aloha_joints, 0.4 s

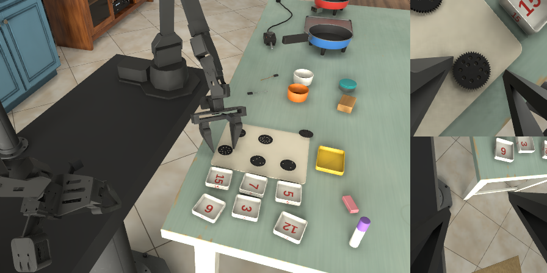R joints 60 -20 135 -1 30 139, 231 -172 154, 30 50 -81, 91 11 40, 66. L joints 39 9 133 41 12 128, 343 205 16, 28 -41 -87, -80 -60 2, 57. Camera 535 -461 635, -26 72 -64, 94 34 0
[0.678, 0.149, 2.323, 0.714, 0.218, 2.238, 0.86, 1.056, -0.358, 2.351, -0.022, 0.524, 2.423, 1.00]

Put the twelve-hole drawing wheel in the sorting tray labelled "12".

[0.687, 0.123, 2.277, 0.371, 0.298, 2.578, 0.87, 1.056, -0.358, 2.351, -0.022, 0.524, 2.423, 1.00]
